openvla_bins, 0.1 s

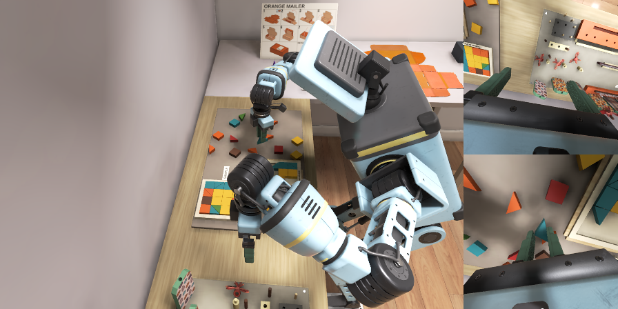R 122 -74 1413, 4 71 70, 40 63 -66, 24. L 46 190 809, 4 71 70, -11 70 -70, 110. Base. Camera 1831, -4 -71 -70

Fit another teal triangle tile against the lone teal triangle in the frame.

133 140 115 127 121 122 35 128 128 128 128 128 128 255 128 128 128
